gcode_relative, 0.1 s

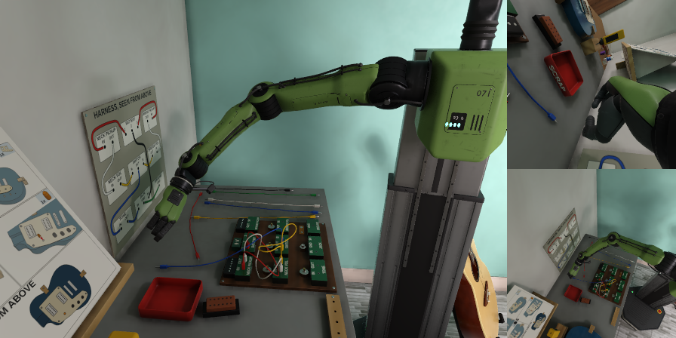R 380 -703 909, 30 -48 -82, 91 42 8, 9, tips 18 30 106, 18 65 108, 7 43 74, -10 40 66. Base. Camera 969 -171 1412, -85 -35 -38, -38 93 -2

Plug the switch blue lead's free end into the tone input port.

G91 G1 X0.9 Y-0.5 Z-0.1 A0.0 B0.0 C0.0 S9.5
